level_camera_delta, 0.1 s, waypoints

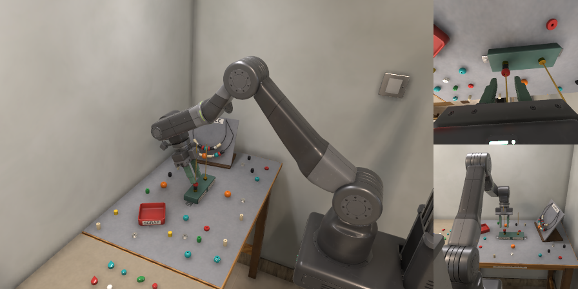R -44 658 976, 39 91 -17, 40 0 92, 36. Base. Camera 748, 3 47 88, 100 -5 0

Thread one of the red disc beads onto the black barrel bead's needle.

R500500500500500500499 B501500500
